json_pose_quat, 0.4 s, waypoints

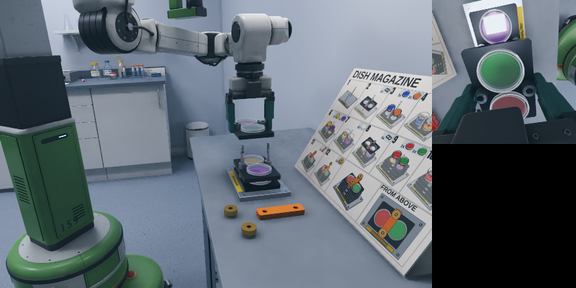R 626 140 139, 0 0 -100, -78 -63 0, 86. Base. Camera 922 -525 333, -49 81 -31, 86 50 -4
{"arm": {"position": [0.626, 0.140, 0.139], "rotation": [0.001, -0.903, 0.430, 0.002], "gripper": 0.086}, "base": [0.000, 0.000, 0.000]}

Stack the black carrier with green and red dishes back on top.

{"arm": {"position": [0.656, 0.104, 0.131], "rotation": [0.000, -0.903, 0.430, 0.001], "gripper": 0.077}}
